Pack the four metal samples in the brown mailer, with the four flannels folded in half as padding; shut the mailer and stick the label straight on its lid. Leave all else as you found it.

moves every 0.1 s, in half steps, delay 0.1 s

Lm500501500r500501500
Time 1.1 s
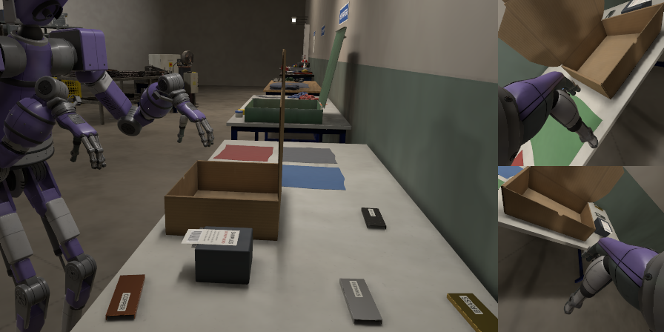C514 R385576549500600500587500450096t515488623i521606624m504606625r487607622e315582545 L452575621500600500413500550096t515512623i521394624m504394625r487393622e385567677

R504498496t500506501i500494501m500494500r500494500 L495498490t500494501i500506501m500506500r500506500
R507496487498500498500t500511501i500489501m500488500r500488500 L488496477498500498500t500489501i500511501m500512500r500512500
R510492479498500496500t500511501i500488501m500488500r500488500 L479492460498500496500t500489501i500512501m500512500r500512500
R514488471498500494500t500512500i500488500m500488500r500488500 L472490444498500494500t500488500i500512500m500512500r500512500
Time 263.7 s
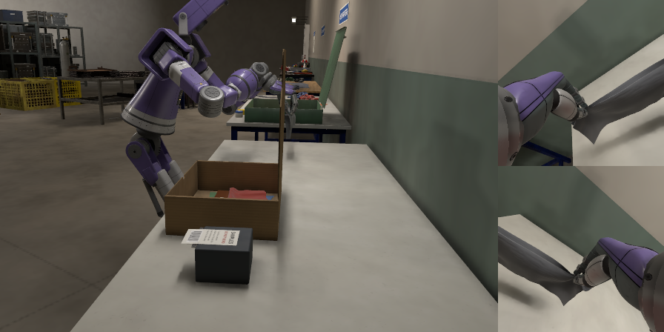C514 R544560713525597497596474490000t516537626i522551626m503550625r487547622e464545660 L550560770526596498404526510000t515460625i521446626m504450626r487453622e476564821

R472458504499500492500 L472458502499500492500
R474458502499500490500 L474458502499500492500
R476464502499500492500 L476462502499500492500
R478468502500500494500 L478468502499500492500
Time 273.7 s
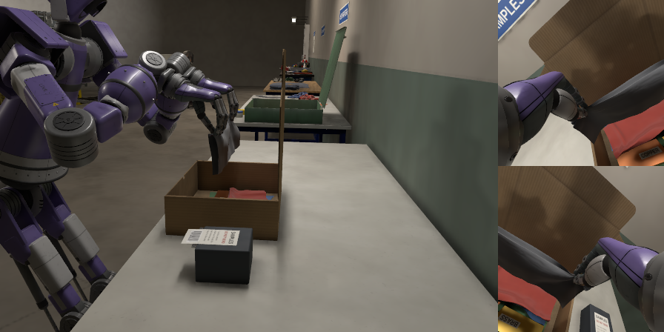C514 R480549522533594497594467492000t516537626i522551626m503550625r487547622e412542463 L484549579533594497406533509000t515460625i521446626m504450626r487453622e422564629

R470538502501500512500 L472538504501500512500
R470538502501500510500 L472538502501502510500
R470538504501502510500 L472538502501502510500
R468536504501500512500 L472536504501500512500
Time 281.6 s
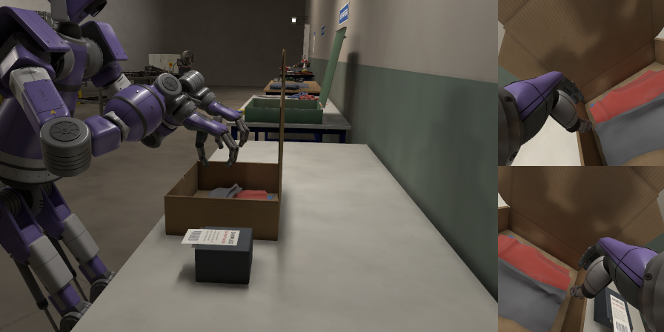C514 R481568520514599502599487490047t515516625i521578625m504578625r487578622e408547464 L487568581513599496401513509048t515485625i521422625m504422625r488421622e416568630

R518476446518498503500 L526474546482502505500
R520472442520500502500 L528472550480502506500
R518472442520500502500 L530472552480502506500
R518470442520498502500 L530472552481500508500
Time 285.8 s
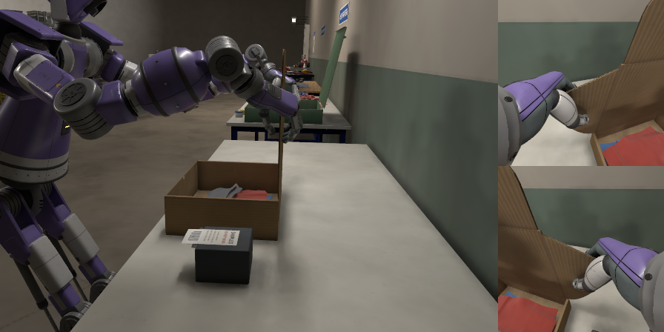C514 R517541487506583555600500490016t515532625i521564625m504561626r487559622e420528463 L529541605494583445401500510021t515472624i521436625m504435625r488438622e443537633

Rt499505500i500496500m500494500r500494500 Lt500496500i500504500m500504500r500505500
Rt499505500i500496500m500494500 Lt500496500i500504500m500504500r500505500
Rt500505500i500496500m500495500r500497499 Lt500496500i500504500m500504500r500505500
Rt500501499i500495500r500499499 Lt500496500i500504500m500504500r500505500
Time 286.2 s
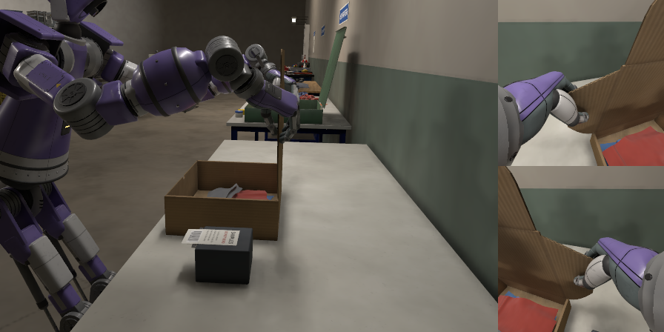C514 R517541487506583555600500490004t515537625i521559625m504554626r487553622e420528463 L529541605494583445401500510012t515467624i521441625m504440625r488444622e443537633

Ri500495500m500499499 Lt500496500i500505500m500504500
Ri500495500 Lt500496500i500505500m500504500
Rt500503499i500499500m500498499 Lt500501500i500505500m500504500r500500499
Rt501508498i500498499m500496499 Lt500501500i500504500m500505500
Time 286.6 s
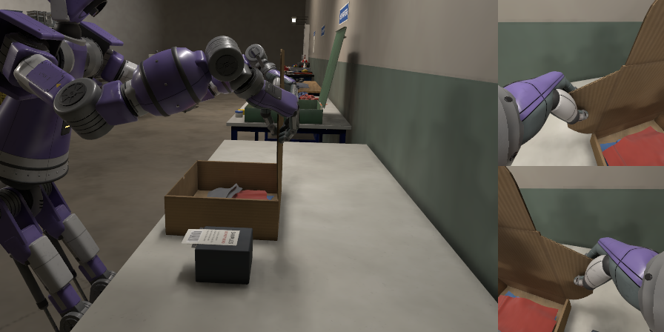C514 R517541487506583555600500490001t515537624i521553626m504553626r487552622e420528463 L529541605494583445401500510002t515463625i521447625m504446625r487448622e443537633

Rt501513497i500496498m500495499r501498499 Lt500494498i500502499m500500499r500502499
Rt501515496i499495498m501495498 Lt501488497i499503498m500500499r500501500
Ri499495498 Lt501485495i499505497m500500498
Rm501494497 Lr501502499
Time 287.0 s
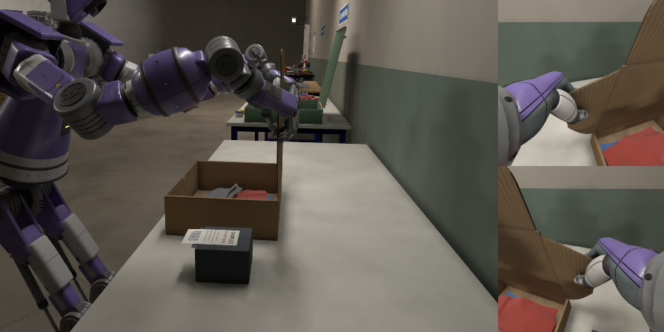C514 R517541487506583555600500490000t515539625i521553625m504552626r488552622e420528463 L529541605494583445401500510000t515463624i521448625m504447624r487448622e443537633

Ri500494497 Lt501488496i500508497m500503499r501504499
Lt501489496
hold
Li499507497
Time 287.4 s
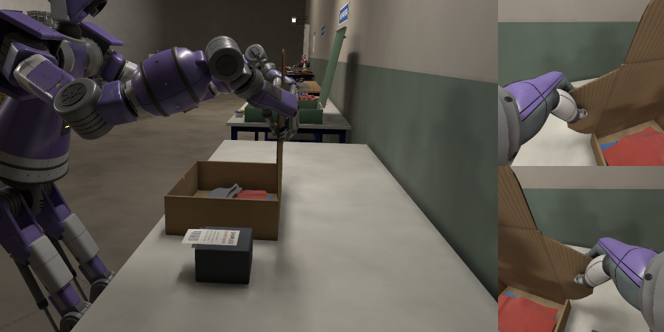C514 R517541487506583555600500490000t515539625i521553625m504552626r488552622e420528463 L529541605494583445401500511000t515461624i521448625m504447624r488449622e443537633

R498500500500504500500 L498500500498496500500
R496500500500508500500 L496500500498492500500
R492500501500514500500 L492500501500486500500
R490500503500520500500 L490500501500480500500
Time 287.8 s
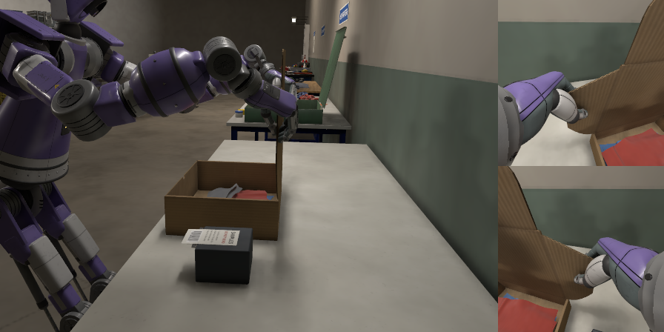C514 R517541487508583555599499486000t515539625i521553625m504552626r488552622e419529462 L529541605496583444400500506000t515462624i521448625m504448624r488449622e442538633

R490500503502522502500e479506482 L488500501500478500500
R490500503502522502500 L488500499498478500500
R488500503500522500500t502513495i500496499m500493497 L488500499498478500500i500505498r501505498
R486500505500522500500 L486500499500478500500
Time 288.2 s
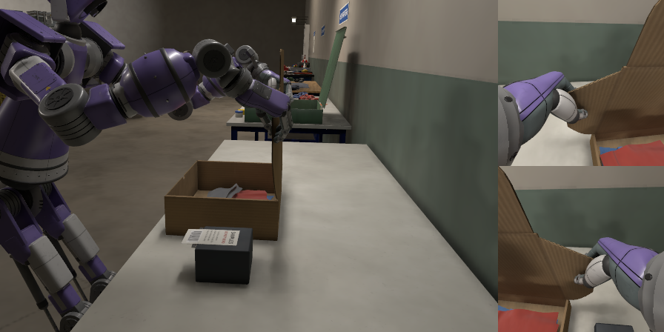C514 R515541487517583553595500470000t515539625i521552624m504553626r488554622e415530459 L527541605506583444401500490000t515462624i521449625m504447625r487447622e439544633

R486500505500522500500 L486500497500478502500
R487500507500522500500 L486500495500478502500
R489500509500522500500 L488500495500478500500i499504499r501507497
R489500509500520502500 L487500493498480500500r501507496
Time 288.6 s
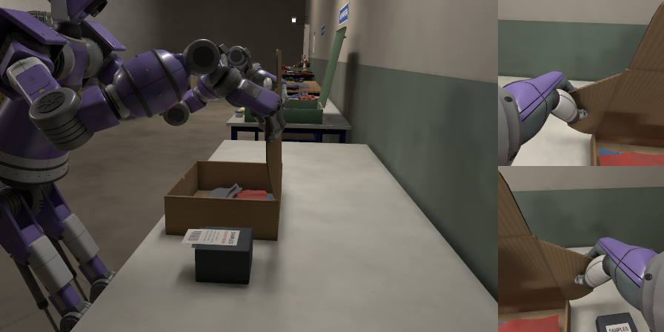C514 R512541488526583549589499454000t514538624i521551624m504553627r487555623e411532456 L524541605515583446404500473000t514462624i521449624m504447625r488446623e436549633

R489500509502520502500 L487500493498482502500t503488496r501508496
R489500511502518500500t504514495i499498499r501494497 L487500493498482502500
R489500511500518500500 L487500491500482500500
R489500513500518500500 L487500491500482500500
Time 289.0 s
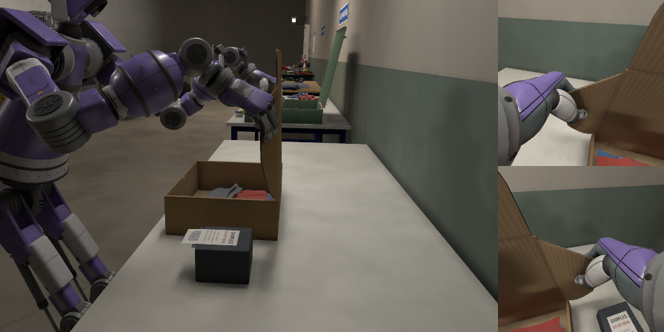C514 R510541489534583545580499441000t514539624i521552624m504553627r488555622e410534456 L522541605524583449409500458000t514462624i521449625m504447625r487446622e433553631

R489500513502516500500 L487500489500484500500
R489500513502514500500 L487500489500484500500
R491500513500516500500 L487500489498484500500
R491500513500516500500t504513496m501492496r500496498 L489500489498486500500
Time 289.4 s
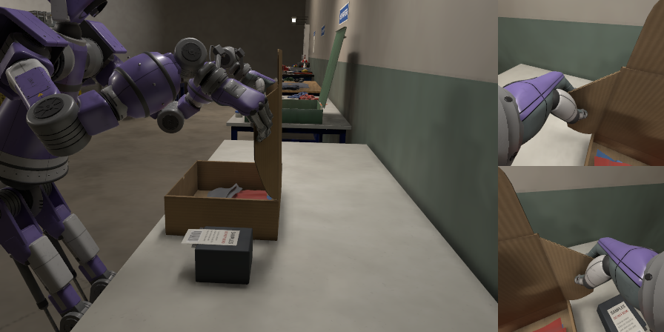C514 R508541490539583541574499432000t514539624i520552625m504553627r488554622e409535456 L519542604530583452415501448000t514462624i521448625m504447625r487447622e432555630

R491500513500514500500 L489500489500486500500
R491500513502514500500 L489500489500486500500
R491500513502516500500 L489500489500486500500
R491500513500516500500 L489500489500484500500
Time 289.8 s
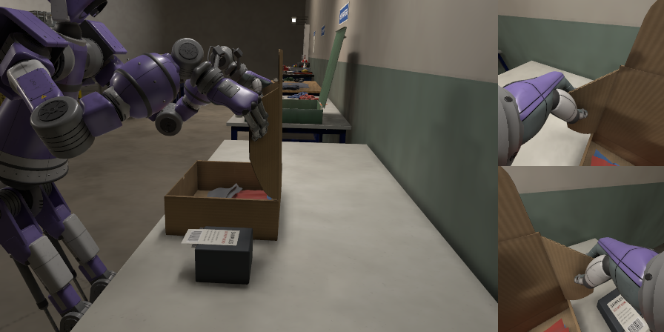C514 R506541492545582536564499423000t515539624i520553625m504553627r487554621e411537458 L517542602536582456422501438000t515461624i521448625m504447625r488448622e431557626

R491500515500514500500 L489500489500486500500
R491500515500514500500 L489500489500486500500
R491500515500514500500 L489500489500486500500i500507498r500504498
R493500513500512500500 L489502487500486500500
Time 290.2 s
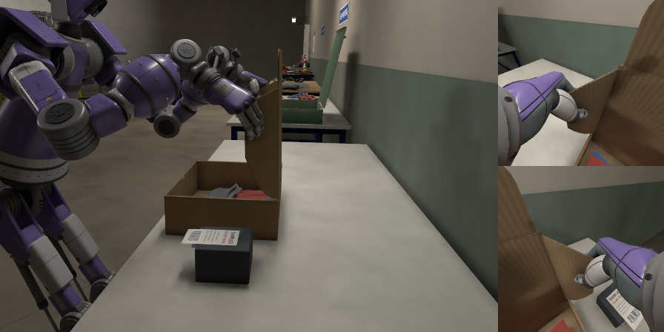C514 R504541494549582530555498416000t515540624i520553625m504553626r487553621e413538461 L515542601542582460429501429000t515461624i521447626m504447625r488449621e431559624

R493502513500512500500i500495498m500491495r500499500e511498509 L491502487500488498500
R493502515502514500500 L491502487500488500500
R493502515502512500500 L491502487500488500500
R493502515500512498500 L491502487500488498500
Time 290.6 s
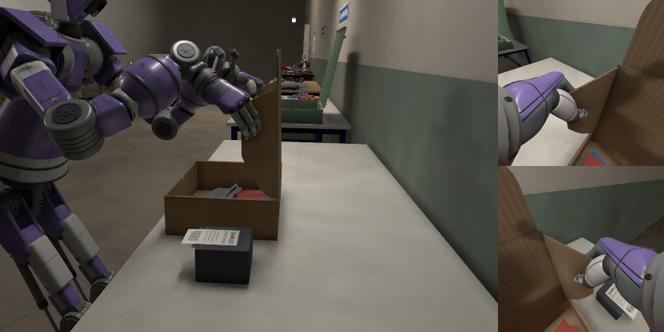C514 R503542496552581526547498412000t515540624i521553625m503552626r487553621e414538462 L513542599546581464436502423000t516461624i521447626m504447625r487449621e430559621

R493502513500512498500 L491502487500490498500t502490497i499508496m501503498
R493502513500512500500 L491502487500490500500
R495502514500510500500 L491502487498490500500e502498494
R495502514500508498500 L491502487498492498500e500498498
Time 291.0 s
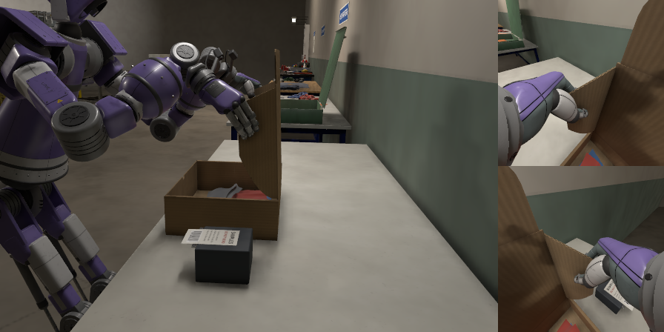C514 R501542498556580521538497408000t515540624i521554625m503552626r487552621e416540466 L511542597551580468444502417000t516461624i521446626m504448624r487451621e430561618

R493502515500508498500 L491502489500492498500e500500498
R493504515500508498500t501512496i500494498 L491502487500492498500e500500498
R495504512502508498500 L493502487500494498500e500500498
R495504514502506498500 L493504487500494498500e500500498
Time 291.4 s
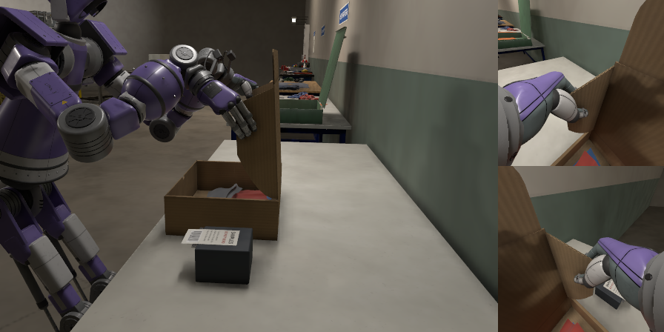C514 R500542500559579517532496405000t516540624i521554625m503552626r487552621e417541467 L510542595554579470449503414000t516460624i521445626m504448624r487451620e429561618

R493504515500506498500 L491504487500494498500t500491497m500502499e500502498
R493504513500506498500 L491504489500494498500r500499501e498502496
R495504514500506498500 L491504489500496498500
R495504514500506498500 L491504487500496498500
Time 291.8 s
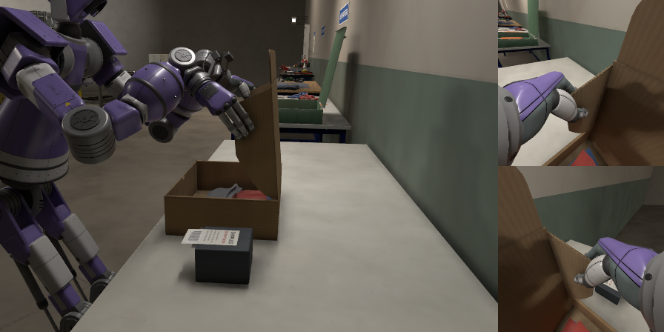C514 R499543502562577514527496404000t516540624i521555625m503551625r487552621e418542470 L508543594558577473455503411000t517460624i521445626m504448624r488452620e429561618

R493506515500504498500i499492497m502494497 L491504487500496498500
R495506512500504496500 L491504487500496496500
R495504512500504496500 L491506485500498496500
R495504512500504496500 L493506487500498496500t498491497m500501500
